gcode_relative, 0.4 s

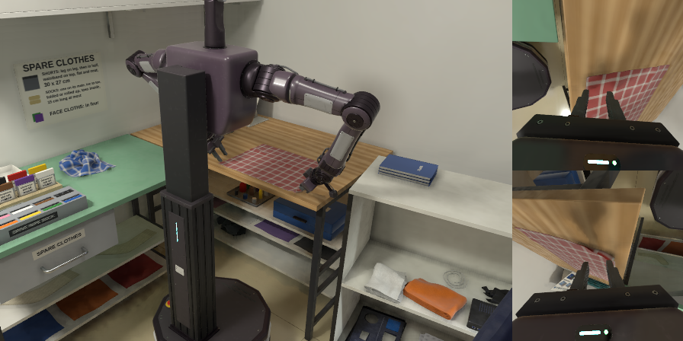R 334 -229 850, 42 64 -64, -89 16 -42, 32. L 336 233 846, 48 -21 -85, 87 0 49, 32. Base. Camera -1031 -1011 1661, 72 55 -43, 61 -79 2

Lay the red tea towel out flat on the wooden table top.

T1 G91 G1 X-5.2 Y-12.3 Z25.1
T2 G91 G1 X-7.3 Y3.6 Z26.4
